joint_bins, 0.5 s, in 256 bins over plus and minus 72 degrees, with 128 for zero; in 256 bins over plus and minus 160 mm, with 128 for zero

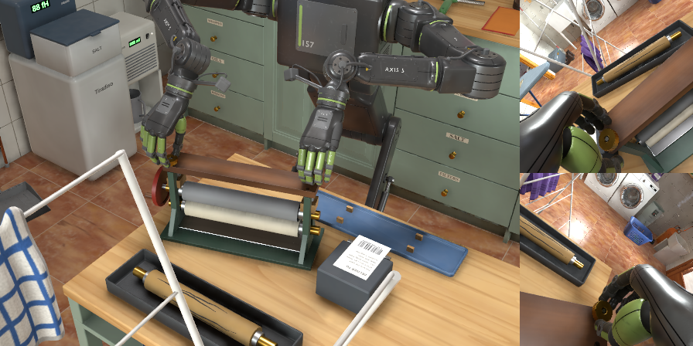R joints 112 28 -116 84 75 -62 72, 622 -150 206, 0 0 -100, 98 -17 0, 20, tips 13 31 124, 21 66 125, 4 65 124, -13 62 122, -27 64 109. L joints 96 42 -89 108 61 -81 70, 532 147 206, 0 2 -100, -100 -3 0, 45, tips 15 -17 124, 21 -76 125, 4 -77 125, -12 -77 122, -28 -79 109. Torso joints 399. Base. Camera 1578 539 1011, -72 -36 -59, -44 90 0

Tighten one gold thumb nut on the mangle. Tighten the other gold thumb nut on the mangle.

128 128 128 128 128 128 128 66 117 104 136 129 143 132 128 136 130 128 131 128 128 131 128 132 129 132 129 134 124 125 125 128 130 128 128 126 128 128 126 129 128 126 128 128 126 128 128 128 128 128
